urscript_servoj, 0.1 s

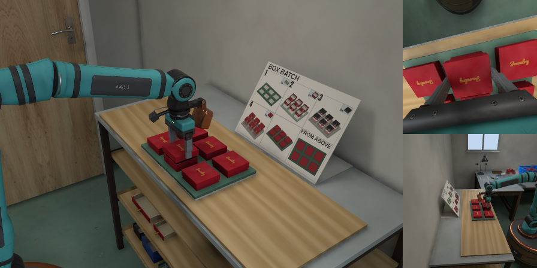R joints -12 2 103 0 75 -2, 660 126 86, 0 0 -100, -25 97 0, 88. Camera 348 -932 780, 30 81 -50, 94 -34 0
servoj([-0.2069, 0.0407, 1.7956, 0.0021, 1.3064, -0.0412])
rq_move(51)

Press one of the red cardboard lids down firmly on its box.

servoj([-0.2055, 0.0380, 1.7788, 0.0021, 1.3270, -0.0423])
rq_move(54)
